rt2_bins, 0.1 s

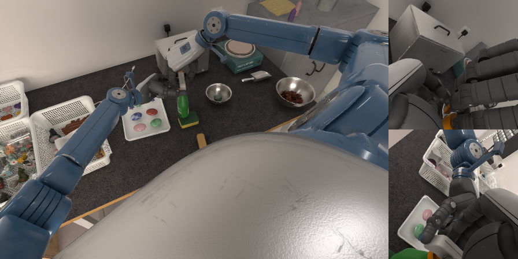R 646 -475 268, 20 -9 -98, 44 90 1, 18, tips 21 47 176, 30 87 178, 6 85 178, -18 81 172, -39 83 155. L 650 -471 236, -59 -77 -22, -80 55 24, 45, tips 22 -20 177, 21 -112 178, 9 -61 93, -14 -58 83, -30 -58 75. Camera 112 -55 887, 42 -39 -82, -67 -74 0

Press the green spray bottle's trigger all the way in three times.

0 128 128 128 128 128 128 249 128 128 128 128 128 128 128 128 128 128 128 128 128 128 128 128 128 128 128 128 128 182 128 128 128 128 128 128 128 128 128 128 128 128 128 128 128
